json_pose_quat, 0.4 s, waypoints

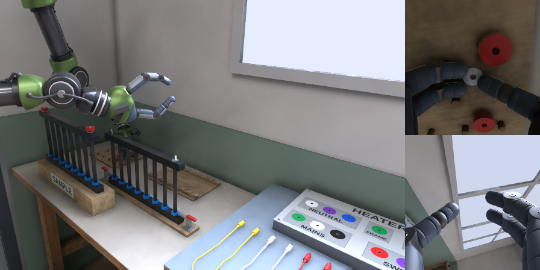R 404 -222 473, 97 0 25, -25 0 97, 30, tips 0 -24 146, 12 23 147, -12 23 147. L 359 457 8, 0 0 -100, 24 -97 0, 10, tips 0 14 129, 12 -13 131, -12 -12 130. Base. Camera 233 -933 619, 34 88 -34, 94 -34 3
{"right": {"position": [0.404, -0.222, 0.473], "rotation": [0.561, 0.433, 0.431, 0.559], "gripper": 0.030, "thumb": [0.000, -0.024, 0.146], "index": [0.012, 0.023, 0.147], "middle": [-0.012, 0.023, 0.147]}, "left": {"position": [0.359, 0.457, 0.008], "rotation": [0.001, -0.993, -0.120, -0.002], "gripper": 0.010, "thumb": [0.000, 0.014, 0.129], "index": [0.012, -0.013, 0.131], "middle": [-0.012, -0.012, 0.130]}, "base": [0.000, 0.000, 0.000]}

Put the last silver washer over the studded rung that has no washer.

{"right": {"position": [0.404, -0.221, 0.473]}, "left": {"position": [0.360, 0.457, 0.031], "gripper": 0.000, "thumb": [0.000, 0.010, 0.127], "index": [0.012, -0.009, 0.129], "middle": [-0.012, -0.009, 0.129]}}
